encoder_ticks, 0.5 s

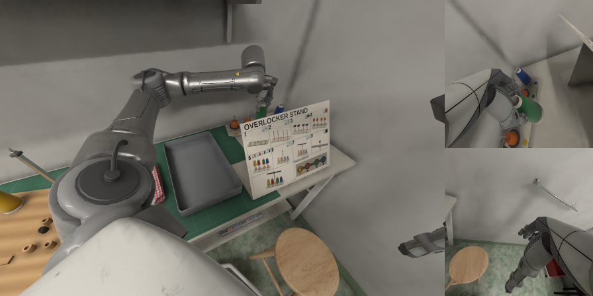R joints 133 59 -93 134 -68 102 -31, 349 -161 322, 0 0 -100, 54 -84 0, 104, tips 9 -10 133, 25 112 135, 7 113 135, -11 113 131. L joints 68 67 -57 108 61 -73 56, 718 295 207, 0 0 -100, -100 3 0, 38, tips 14 -23 134, 26 -78 135, 6 -77 135, -11 -47 60. Torso joints 650. Base. Camera 119 52 552, 56 45 -70, 62 -78 0
3563,2722,992,3572,1269,3205,1695,104,9,-10,133,25,112,135,7,113,135,-11,113,131,2818,2815,1400,3272,2744,1223,2680,38,14,-23,134,26,-78,135,6,-77,135,-11,-47,60,650,0,0,2048

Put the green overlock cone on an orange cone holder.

3563,2722,992,3572,1269,3205,1695,104,9,-10,133,25,112,135,7,113,135,-11,113,131,2841,2800,1402,3228,2762,1218,2651,23,14,-38,131,25,-70,133,7,-71,134,-11,-47,60,650,0,0,2048
